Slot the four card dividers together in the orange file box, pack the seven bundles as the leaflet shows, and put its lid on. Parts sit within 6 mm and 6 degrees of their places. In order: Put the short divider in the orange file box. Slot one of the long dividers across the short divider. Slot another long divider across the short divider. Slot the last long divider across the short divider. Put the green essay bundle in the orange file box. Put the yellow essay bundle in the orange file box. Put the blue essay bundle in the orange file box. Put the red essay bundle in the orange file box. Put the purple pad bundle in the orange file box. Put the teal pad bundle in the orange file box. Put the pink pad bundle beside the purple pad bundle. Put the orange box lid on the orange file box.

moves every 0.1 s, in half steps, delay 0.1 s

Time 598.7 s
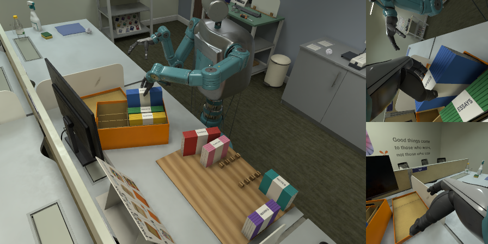C540 R447698645471570435405488529096t515488623i521606624m504606625e508734691 L464719576463593495521503402044t515482624i522424625m504423626e549664529

L507540501498500510500
L509548501498500512500e510522492
L506544500499498509500e508520494
L504530500499498507500e506516498
L503516501e502510499
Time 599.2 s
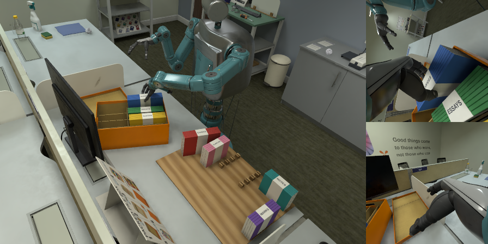C540 R447698645471570435405488529096t515488623i521606624m504606625e508734691 L465730576457590493521503402044t515483624i522424625m504423626e551669527

L503506501e498504501
Lt504468491i498520495m500511497e498498501
hold
hold
L501498502t502476494i499515497m500508498
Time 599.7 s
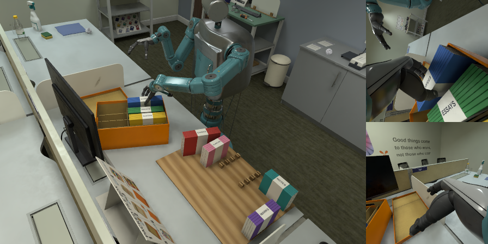C540 R447698645471570435405488529096t515488623i521606624m504606625e509734691 L465733576455589493521503402044t515483625i522424625m504423626e551670527

Lt501492499i500505499m500503499
Lt500501500i500499500m500499500
Lt500501500
Lt499501500i500498500m500497500
Lt499507500i500493500m500493500
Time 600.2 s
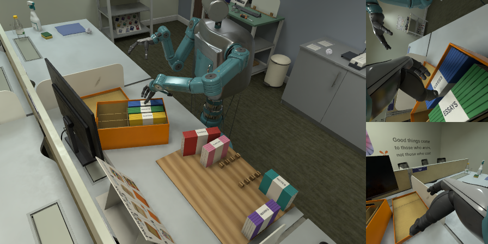C540 R447698645471570435405488529096t515488623i521606624m504606625e509734691 L464732577454589493521503402045t516483625i522423625m504423626e551670527

Lt499506500i500495500m500496500
Lt500504500i499497500
Lt500501500
hold
Lt500499500
hold
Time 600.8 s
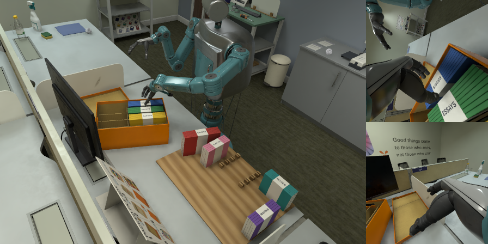C540 R447698645471570435405488529096t515488623i521606624m504606625e509734691 L465733576455589493521503402055t515488625i521418625m504418626e551670527

hold
hold
hold
L500502500
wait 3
L501478497
L506458493t500503500i500497500m500497500
L532456474t500504500i500496500m500496500e535472475
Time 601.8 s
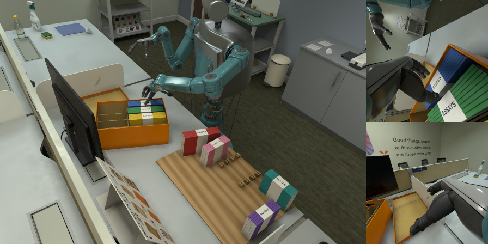C540 R447698645471570435405488529096t515488623i521606624m504606625e509734691 L465730576455589493521503402055t515488625i521418625m504418626e552668526

L561468453e564476461
L582478438501498497500e588484455
L593482431e604492459
L597488430501498497500e609498466
L598494429
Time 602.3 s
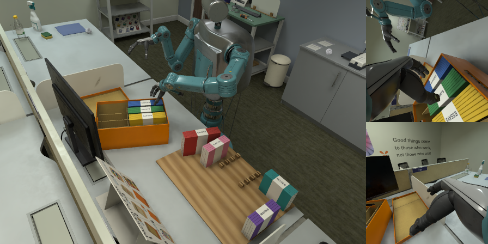C540 R447698645471570435405488529096t515488623i521606624m504606625e508734691 L481723564456589492522503403063t515492625i521414625m504414626e570665518

L598498427500498496500
L598498427
L598500429
L598502429500498496500
L598504427
